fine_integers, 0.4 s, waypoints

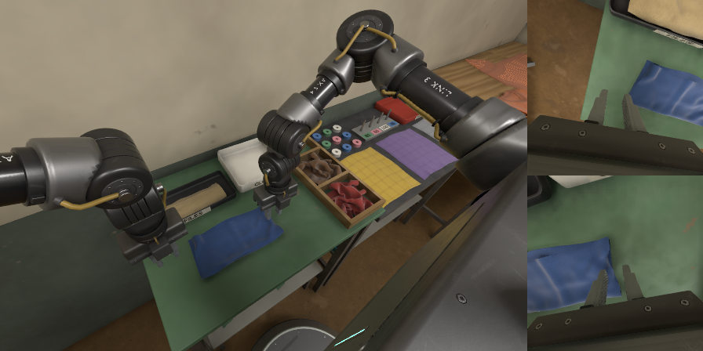R 437 -101 34, 0 -1 -100, -10 -99 1, 26. L 453 194 99, -1 0 -100, 2 -100 0, 26. Base. Camera 161 175 615, 52 -43 -74, -60 -80 5
43743,-10141,3382,31293,-1582,-11,2607,45260,19373,9935,-31408,-238,84,2600,0,0,0

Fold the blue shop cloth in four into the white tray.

44378,-13162,10193,31298,-1587,-9,2607,45251,13669,6445,-31417,1944,-24,2600,0,1,0
